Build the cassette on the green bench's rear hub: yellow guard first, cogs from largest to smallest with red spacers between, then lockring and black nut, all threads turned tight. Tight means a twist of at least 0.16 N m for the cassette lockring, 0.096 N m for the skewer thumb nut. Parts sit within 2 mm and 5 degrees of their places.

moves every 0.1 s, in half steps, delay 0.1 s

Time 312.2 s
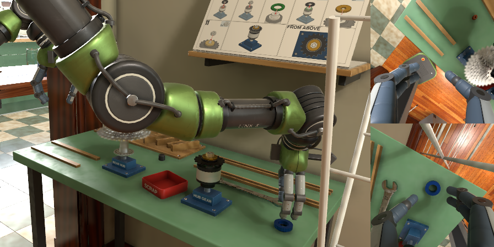C517 R559596427500600500494500400056t500463645i512536646m488536646e478528379 L414560497500600501600500505050t500534645i512467647m488467646e350545435

R496496501
L498500500
hold
hold
R499508498
R500518498
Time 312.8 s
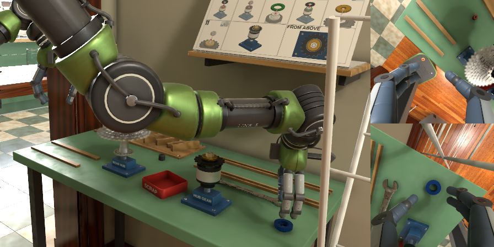C517 R558595428500600500494500400056t500463645i512536646m488536646e477528379 L413560497500600501600500505050t500534645i512467647m488467646e350545435

R501530496
R501536496
R500536498
R500532498
R498526500
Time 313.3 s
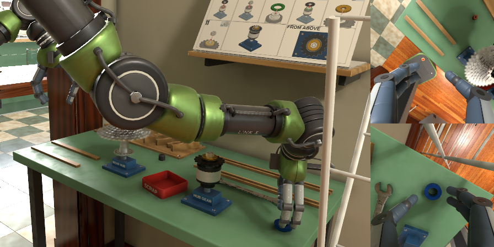C517 R559602427500600500494500400056t500463645i512536646m488536646e479527379 L414560497500600501600500505050t500534645i512467647m488467646e350545435

R498520500
hold
hold
hold
Rt500504500i500496500m500496500
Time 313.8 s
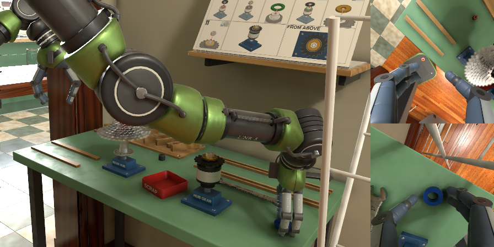C517 R559606427500600500494500400056t500463645i512536646m488536646e481525380 L414560497500600501600500505050t500534645i512467647m488467646e350545435

Rt500505500i500495500m500495500
hold
Rt500505500i500495500m500495500
Rt500505500i500495500m500495500
hold
Rt500504500i500495500m500495500
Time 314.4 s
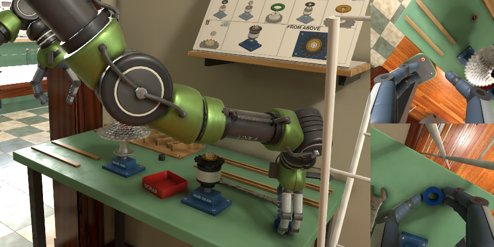C517 R559606427500600500494500400043t500470645i512529646m488529646e481525380 L414560497500600501600500505050t500534645i512467647m488467646e350545435

Rt500504500i500495500m500495500
Rt500504500
Rt500500501i500501500m500500501
Rt500504499i500498499m500498499
Rt500508497i500494498m500494498
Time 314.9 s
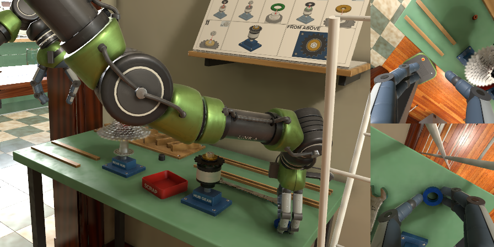C517 R559606427500600500494500400036t500473646i512526647m488526647e481525380 L414560497500600501600500505050t500534645i512467647m488467646e350545435

Rt500511496i500491498m500491497
Rm500492498
Rm500491498
Rt500509498
hold
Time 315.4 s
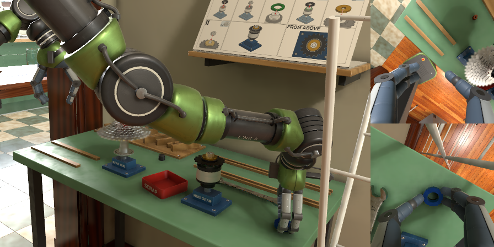C517 R559606427500600500494500400033t500475644i512525646m488525646e481525380 L414560497500600501600500505050t500534645i512467647m488467646e350545435

hold
R498494500 L498496500
R498482500e502482500 L498484500e503486503
R498466500e502466500 L498466500e503468503
R499448498e500454500 L498448500e505454505
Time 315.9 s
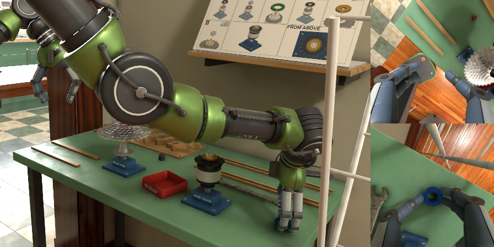C517 R559604427500600500494500400033t500475645i512524646m488525646e480525380 L414558497500600501600500505050t500534645i512467647m488467646e351545435

R497438497e498452500 L496438499e506450508
R497440497e500450500 L496442499e505450505
R496444499e500448500 L496446499e503450505
R498448500e502448500 L498450500e503450503
R498450500e504448501 L498452500e501450502
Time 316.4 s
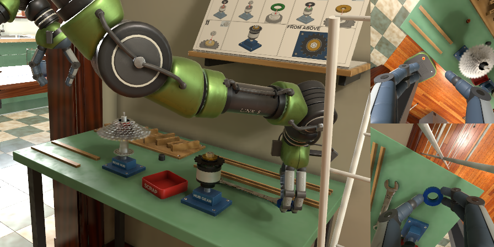C517 R559592427500600500494500400033t500475645i512524646m488525646e480515379 L413546497500600501600500505050t500534645i512467647m488467646e351534436

R498450500e504448501 L498450500e501450502
R498456500e506446501 L498456500e500450500
R498470500e508452502 L498470500e497456495
hold
hold
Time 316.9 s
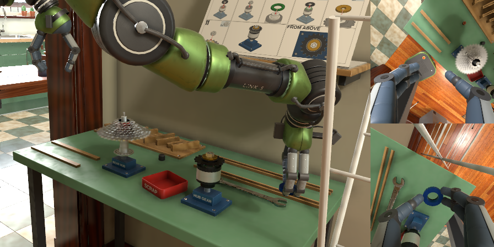C517 R559584427500600500494500400033t500475645i512524646m488525646e480504380 L414537497500600501600500505050t500534645i512467647m488467646e351524435

R498496500
L498498500
hold
hold
R487492503503496495500
R473484510505492489500
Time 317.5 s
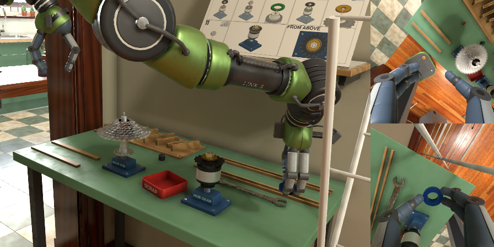C517 R559584427500600500494500400033t500475645i512524646m488525646e480503380 L414537497500600501600500505050t500534645i512467647m488467646e350523435

R447472522507484481500
R425458531508476473500
R404448541509470471500
R394442547508466473500
R391440550507462479500
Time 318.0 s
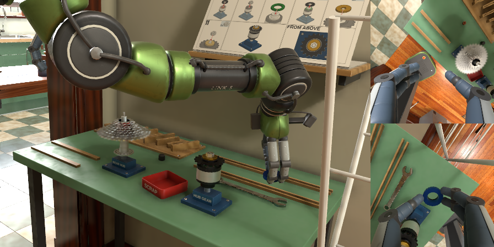C517 R548577432514599506507505400033t500475645i512524646m488525646e463514376 L414537497500600501600500505050t500534645i512467647m488467646e350523435

R391442552506460483500
R390446556504458484500
R391452560501458488500
R390458564500456490500
R393464569499454494500
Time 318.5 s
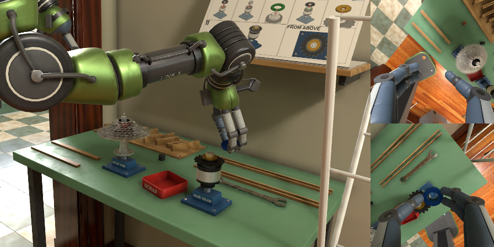C517 R527566443524596515534506406033t500475645i512524646m488525646e446521372 L413537497500600501600500505050t500534645i512467647m488467646e351523435

R394474573497452495500
R395482578494452499500
R396488580494452501500
R399492585491452502500
R401496585491452504500
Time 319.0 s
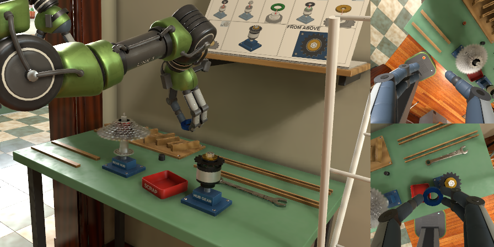C517 R502560460522595521567501425033t500475645i512524646m488525646e442521375 L413537497500600501600500505050t500534645i512467647m488467646e351523435

R401498587489452504500
R401496587486450505500
R399496587486450507500
R401496585484452508500
R404498584479454509500
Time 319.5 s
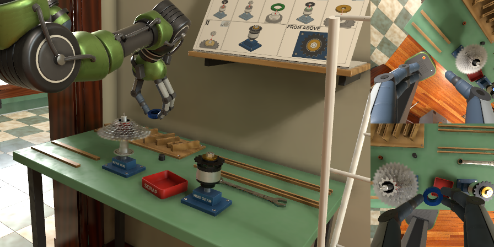C517 R480560479512598518589497455033t500475645i512524646m488525646e444517388 L413537497500600501600500505050t500534645i512467647m488467646e351523435

R411498579477458511500
R422498570477464511500
R443508550481474510500
R461518532486482507500
R480524514
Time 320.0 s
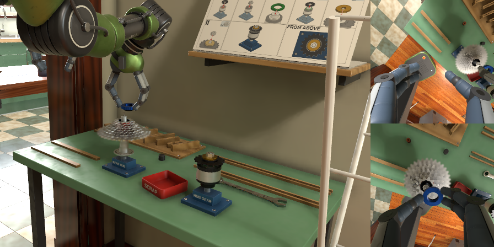C517 R462560495502600504599499483033t500475645i512524646m488525646e446506410 L413538498500600501600500505050t500534645i512467647m488467646e351523435

R491522504
R497514497500498500500
hold
hold
hold
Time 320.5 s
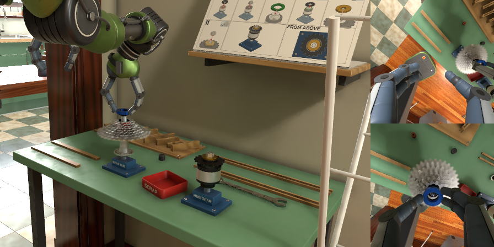C517 R459565497500600500599500487033t500475645i512524646m488525646e446503414 L413537497500600501600500505050t500534645i512467647m488467646e350523435

hold
hold
R501498494
hold
hold
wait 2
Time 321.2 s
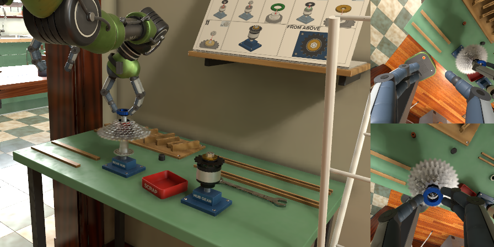C517 R459565497500600500599500488033t500475645i512524646m488525646e446503414 L413537498500600501600500505050t500534645i512467647m488467646e351523435

R500506498
R500514498
R500518498
R500516498500502500500
R500512498
R499510498
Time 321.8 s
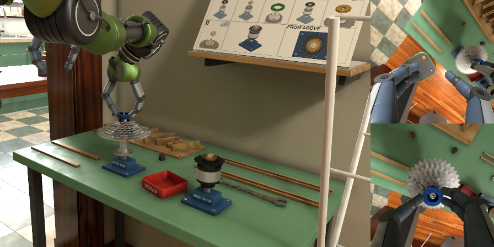C517 R460567497500600500599500488033t500475645i512524646m488525646e447502414 L413537498500600501600500505050t500534645i512467647m488467646e351523435

hold
hold
hold
hold
R501500496500534500500
R501500496500570500500
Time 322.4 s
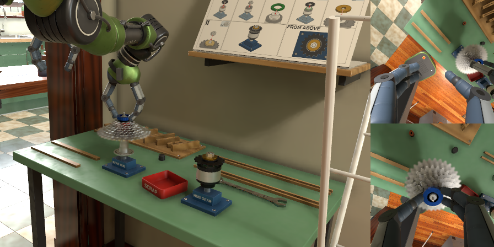C517 R460569497500600500599500487033t500475645i512524646m488524646e447502415 L413537498500600501600500505050t500534645i512467647m488467646e351523435

R499500496500598500500
R499498496502606500500
R499500498502608500500
R499500498502608500500
R499500498502608500500
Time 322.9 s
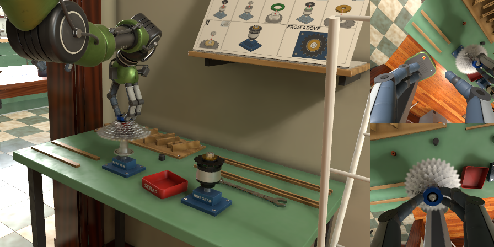C517 R460569497501600499572499431033t500475645i512524646m488524646e442510404 L413537498500600501600500505050t500534645i512467647m488467646e351523435

R499498498502602500500t500507498i500494498m500494498
R499498498502576500500t500502500i500498500m500498500
R498496500502536500500t500499500i500501500m500501500
R498498500500472500500t500498500i500502500m500502500
R499498498500414500500t500497500i500503500m500503500
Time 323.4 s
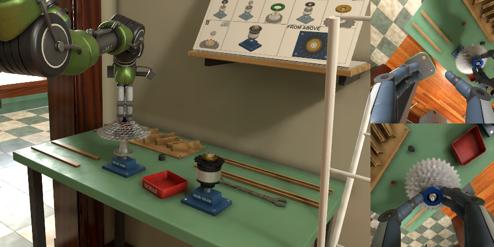C517 R460569498500600500517500402035t500473645i512525646m488525647e438514398 L413537497500600501600500505050t500534645i512467647m488467646e351523435

R499498498500376500500t500497500i500503500m500503500
R499496498502362500500
R498496500501360502500
R499496498501358502500i500501500m500502500
R499496498501358502500i500501500
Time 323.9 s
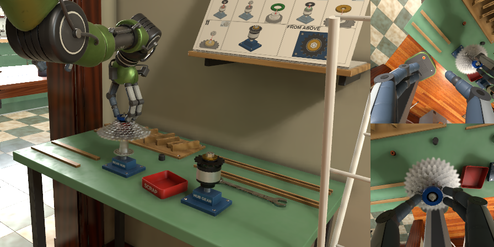C517 R460569497501600499583499445041t500470645i512528646m488528646e444508407 L413537498500600501600500505050t500534645i512467647m488467646e351523435

R499496498501358502500t500504500i500496500m500496500
R499496498500360502500
R497496495500368502500t500504500i500495500m500495500
R497496495500410502500t500499500i500495500m500495500
R497496495500464502500i500496500m500500501
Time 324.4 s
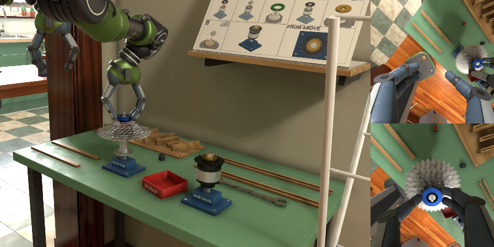C517 R460569497500600500589500545036t500472645i512525646m488526646e448492425 L413537498500600501600500505050t500534645i512467647m488467646e350523435

R499496496500532500500t500503499i500498499m500498499
R499498496500584498500t500508498i500496498m500495498
R499498496500620500500t500511498i500494498m500492498
R499498496500636500500t500510498i500493499m500492498
R499498498500642502500i500493499m500491498
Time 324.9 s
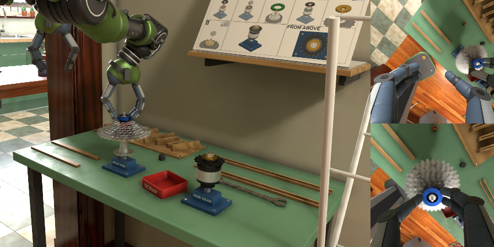C517 R460569497501600500597499525033t500474645i512523646m488525646e448496422 L413537498500600501600500505050t500534645i512467647m488467646e350523435

R499498498501642502500t500510497i500493498
R499498498502642500500
R499498498502642500500
R499498498502640500500
R499496498504630501500t500507498i500495498m500494498
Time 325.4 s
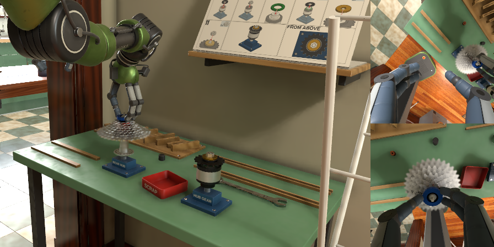C517 R460569498501600498570498429033t500474645i512523646m488525647e442510405 L413537498500600501600500505050t500534645i512467647m488467646e351523435

R498496500504594499500t500503500i500498500m500498500
R498496500504546499500t500499500i500501500m500501500
R496498499502476499500t500498500i500502500m500502500
R497498497500416500500t500497500i500503500m500503500
R499498498500378500500t500497500i500503500m500503500
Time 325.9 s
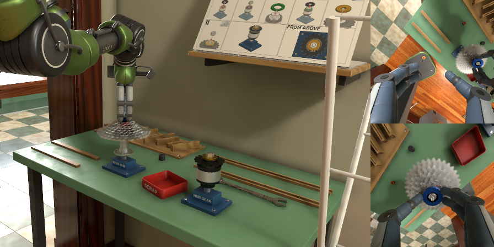C517 R460569497500600500522500403036t500472645i512525646m488526647e438514398 L413537497500600501600500505050t500534645i512467647m488467646e351523435

R500498500502364500500
R500496500504360501500t500499500i500503500m500502500
R498496500501358502500
R499496498501358502500
R497496497500358502500t500503500i500496500m500495500
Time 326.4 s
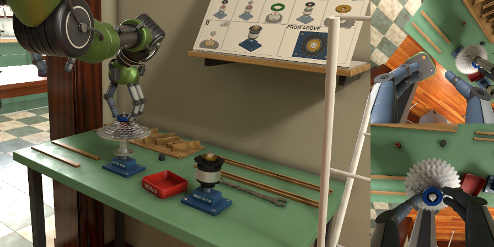C517 R460569497501600500593499463042t500470645i512529646m488529647e445506410 L413537498500600501600500505050t500534645i512467647m488467646e351523435

R497496495500358502500t500504500
R497496495500368502500t500504500i500495500m500495500
R497496495500410502500t500499500i500495500m500495500
R497496495500464502500t500499500i500495500m500498500
R499496498500532500500t500501500i500499500
